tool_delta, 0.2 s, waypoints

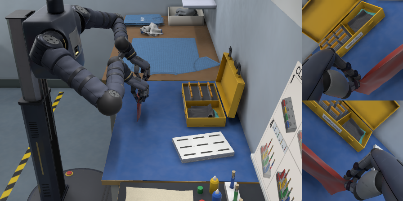R -60 810 1483, 0 100 0, 99 0 12, 0, tips 16 35 124, 25 46 124, 6 45 124, -10 43 56, -22 42 51. L -55 810 1689, 0 100 -1, -99 0 16, 0, tips 14 -37 124, 23 -47 125, 7 -48 124, -10 -43 56, -22 -42 51. Base. Camera 946, -1 48 88, 100 1 0

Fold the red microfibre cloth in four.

R470495500500500500500t503530486i494487494m498488492r500500500l501499501 L530497500500500500500t504469486i495515493m497513493r500500500l500500500 B500500500
